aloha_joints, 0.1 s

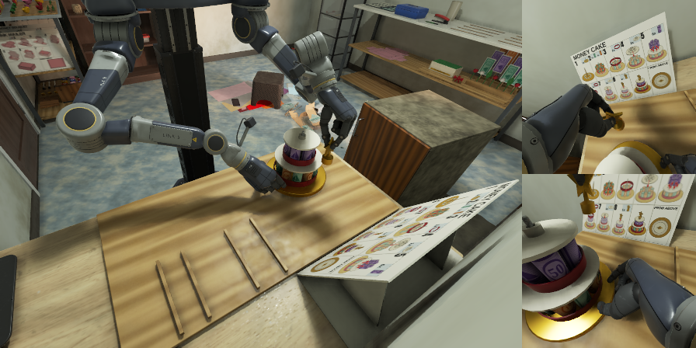R joints 29 65 -105 89 35 -28 91, 498 79 44, -11 63 -77, 99 17 0, 28, tips 15 17 125, 15 76 126, 7 44 74, -10 40 66, -22 39 59. L joints 29 60 -50 96 23 -95 55, 595 165 221, 16 -16 -97, -93 -34 -10, 0, tips 14 -40 123, 16 -54 124, 7 -45 63, -10 -42 56, -22 -42 51. Torso joints 521. Base. Camera 946 -282 607, -60 40 -69, 52 85 5
[0.506, 1.042, -0.871, 1.680, 0.407, -1.658, 0.964, 0.00, 0.014, -0.040, 0.123, 0.016, -0.054, 0.124, 0.007, -0.045, 0.063, -0.010, -0.042, 0.056, -0.022, -0.042, 0.051, 0.507, 1.136, -1.838, 1.560, 0.619, -0.484, 1.583, 0.29, 0.015, 0.017, 0.125, 0.015, 0.076, 0.126, 0.007, 0.044, 0.074, -0.010, 0.040, 0.066, -0.022, 0.039, 0.059, 0.521, 0.000, 0.000, 0.000]

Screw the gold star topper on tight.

[0.582, 1.028, -0.852, 1.728, 0.545, -1.606, 0.804, 0.00, 0.018, -0.063, 0.112, 0.021, -0.032, 0.113, 0.007, -0.045, 0.063, -0.011, -0.042, 0.056, -0.021, -0.042, 0.051, 0.507, 1.134, -1.838, 1.559, 0.618, -0.484, 1.583, 0.29, 0.015, 0.017, 0.125, 0.015, 0.076, 0.126, 0.007, 0.044, 0.073, -0.010, 0.040, 0.065, -0.021, 0.039, 0.059, 0.521, 0.000, 0.000, 0.000]
